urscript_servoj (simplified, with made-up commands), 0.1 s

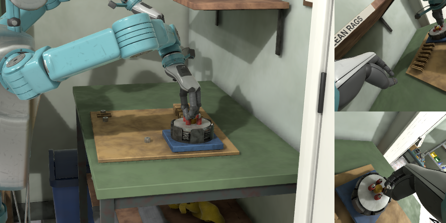R joints 138 40 -119 102 88 -107 141, 549 -309 104, 0 0 -100, 4 -100 0, 7, tips 15 36 124, 25 57 125, 7 59 125. L joints 143 37 -110 88 -68 47 -173, 641 114 235, 13 -12 -98, -73 66 -18, 1, tips 16 -35 124, 16 -59 125, 7 -43 74. Torso joints 139. Base. Camera -153 -1614 561, 42 86 -29, 90 -44 1
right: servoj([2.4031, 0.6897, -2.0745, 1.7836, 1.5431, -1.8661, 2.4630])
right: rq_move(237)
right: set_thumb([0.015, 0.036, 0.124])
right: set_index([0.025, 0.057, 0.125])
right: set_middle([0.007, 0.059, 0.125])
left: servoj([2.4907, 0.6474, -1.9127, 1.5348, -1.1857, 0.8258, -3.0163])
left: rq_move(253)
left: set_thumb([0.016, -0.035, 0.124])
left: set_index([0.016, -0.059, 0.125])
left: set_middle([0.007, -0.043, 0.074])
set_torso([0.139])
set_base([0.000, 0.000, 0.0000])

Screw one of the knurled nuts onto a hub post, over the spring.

right: servoj([2.4033, 0.6900, -2.0742, 1.7830, 1.5423, -1.8652, 2.4612])
right: rq_move(255)
right: set_thumb([0.017, 0.045, 0.121])
right: set_index([0.024, 0.053, 0.124])
right: set_middle([0.007, 0.054, 0.123])
left: rq_move(251)
left: set_thumb([0.016, -0.034, 0.124])
set_base([0.000, 0.000, -0.0001])
